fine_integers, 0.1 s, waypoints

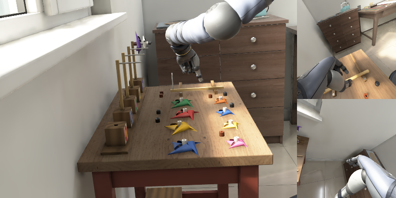R 545 -226 419, 0 0 -100, 100 0 0, 96, tips 15 -12 123, 21 106 124, 4 106 125, -13 107 122, -28 104 102. L 522 126 62, -26 -19 -95, -59 81 0, 8, tips 15 -30 125, 15 -63 125, 6 -43 74, -10 -40 66, -22 -39 60. Base. Camera -214 1243 393, 64 -71 -29, -76 -65 -8
54491,-22593,41891,-22222,-22202,9,9600,1494,-1206,12305,2111,10565,12424,395,10632,12532,-1254,10668,12163,-2815,10435,10223,52248,12556,6160,8740,-26839,1443,830,1508,-2998,12459,1513,-6327,12549,646,-4330,7424,-982,-4030,6597,-2161,-3917,5952,0,0,0

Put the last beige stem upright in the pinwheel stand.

54484,-22584,41897,-22223,-22202,7,9600,1492,-1200,12307,2112,10562,12425,393,10631,12533,-1256,10666,12164,-2816,10434,10224,52266,12564,4360,8738,-26842,1445,802,1518,-3065,12467,1497,-6310,12552,645,-4297,7401,-991,-4017,6565,-2118,-3844,5888,2,1,5
